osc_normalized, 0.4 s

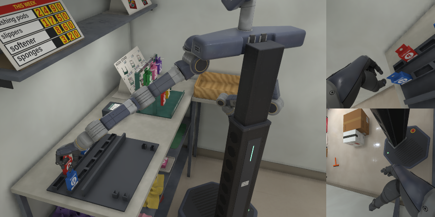R 146 -228 -21, -10 -90 -43, -49 42 -76, 96, tips 15 -12 123, 21 106 124, 4 106 125, -13 107 122, -28 104 102. L -29 854 148, -13 25 -96, -57 -81 -14, 7, tips 15 -32 124, 16 -62 125, 7 -44 74, -10 -40 66, -21 -39 60. Base. Camera -966 815 944, 79 -33 -51, -38 -92 1

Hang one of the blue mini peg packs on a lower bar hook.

[0.000, 0.000, 0.000, 0.000, 0.000, 0.000, -1.00, 0.000, 0.000, 0.000, 0.000, 0.000, 0.000, 0.000, 0.000, 0.000, 0.000, 0.000, 0.000, 0.000, 0.000, 0.000, 0.007, -0.005, 0.001, 0.000, 0.000, 0.000, 0.87, 0.000, 0.000, 0.000, 0.000, 0.000, 0.000, 0.000, 0.000, 0.000, 0.000, 0.000, 0.000, 0.000, 0.000, 0.000, 0.000, 0.000, 0.000]
